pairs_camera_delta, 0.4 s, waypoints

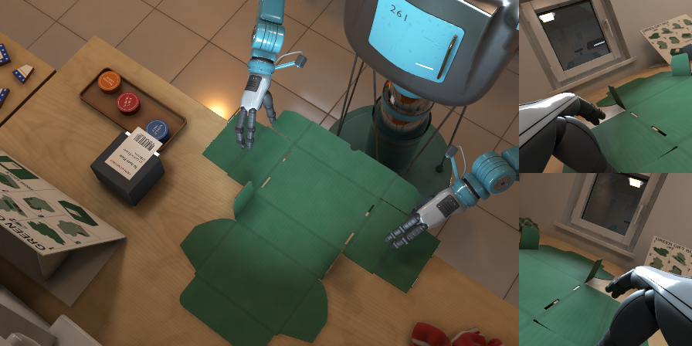R 2 -98 1535, 14 82 55, -54 53 -65, 96, tips 12 -12 123, 21 106 124, 4 106 125. L 319 115 1429, -50 38 77, 59 -51 63, 96, tips 12 12 123, 21 -106 124, 4 -106 125. Base. Camera 1382, -2 -42 -91

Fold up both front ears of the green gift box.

R: position x=+10 y=-6 z=-33 rotation rx=-0.8 ry=+1.3 rz=-0.3 thumb thumb_x=+5 thumb_y=+0 thumb_z=+1 index index_x=+0 index_y=+0 index_z=+0 middle middle_x=+0 middle_y=+0 middle_z=+0 | L: position x=-11 y=-20 z=-25 rotation rx=+0.8 ry=-1.4 rz=+0.5 thumb thumb_x=+5 thumb_y=-1 thumb_z=+1 | base forward=+0 left=+0 turn_left=+0.0
